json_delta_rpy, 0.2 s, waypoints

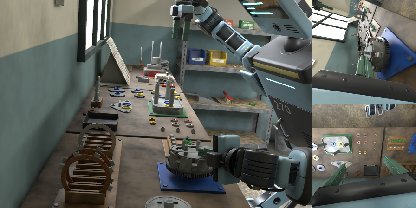R 458 -295 362, 0 0 -100, 0 100 0, 110. L 560 256 101, 17 -96 -21, -3 21 -98, 0. Base. Camera 946 1064 434, -28 -93 -24, -96 27 8

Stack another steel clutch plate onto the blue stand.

{"right": {"position": {"x": -0.1, "y": 0.0, "z": 0.1}}, "left": {"position": {"x": -0.1, "y": 0.0, "z": -4.9}}}
